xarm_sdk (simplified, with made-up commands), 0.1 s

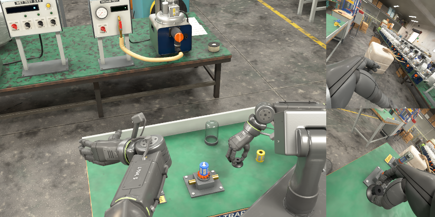R 399 -274 117, -1 -1 -100, 39 92 -1, 20, tips 13 23 104, 20 56 105, 5 56 105, -8 33 50, -18 33 45. L 506 209 446, 84 -42 -34, -42 -90 8, 81, tips 13 10 103, 18 -89 104, 3 -89 105, -11 -90 102, -24 -88 86. Base. Camera -161 595 1058, 61 -55 -57, -69 -72 -3
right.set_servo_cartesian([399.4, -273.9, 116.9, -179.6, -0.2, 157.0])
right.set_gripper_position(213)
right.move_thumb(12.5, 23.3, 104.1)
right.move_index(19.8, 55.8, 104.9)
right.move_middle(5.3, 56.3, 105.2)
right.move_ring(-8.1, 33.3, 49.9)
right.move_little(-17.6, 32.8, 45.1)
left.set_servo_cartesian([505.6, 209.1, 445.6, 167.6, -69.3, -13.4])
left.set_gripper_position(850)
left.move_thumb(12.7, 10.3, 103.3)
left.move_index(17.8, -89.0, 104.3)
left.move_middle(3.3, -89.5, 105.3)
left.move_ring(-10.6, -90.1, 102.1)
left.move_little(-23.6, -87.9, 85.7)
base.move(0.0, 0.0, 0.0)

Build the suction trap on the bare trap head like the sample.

right.set_servo_cartesian([445.4, -221.7, 138.9, -180.1, 0.0, 175.8])
right.set_gripper_position(55)
right.move_thumb(13.6, 38.5, 99.5)
right.move_index(19.5, 50.0, 103.1)
right.move_middle(5.1, 47.8, 102.0)
right.move_ring(-8.1, 34.4, 48.2)
right.move_little(-17.6, 32.9, 43.7)
left.set_servo_cartesian([505.5, 209.4, 445.7, 167.5, -69.4, -13.3])
base.move(0.0, -0.1, 0.0)
